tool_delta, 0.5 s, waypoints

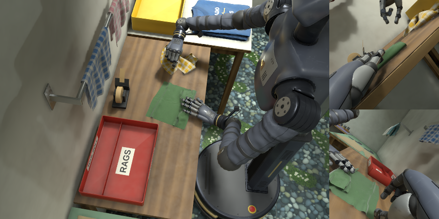R 90 1235 1068, -16 81 -56, -23 -59 -78, 10, tips 15 28 124, 15 64 125, 6 44 74, -10 40 66, -22 39 60. L 202 1356 854, -46 83 32, 69 56 -46, 30, tips 56 -104 75, 27 -144 97, 4 -154 102, -17 -144 98, -39 -121 88. Base. Camera 2099, 3 84 54, 100 -3 0

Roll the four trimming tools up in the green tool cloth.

R500500500500500500499t500500500i500500500m500500500r500500500l500500500 L496488511500500500501t501500500i500500500m500500500r500500500l500498497
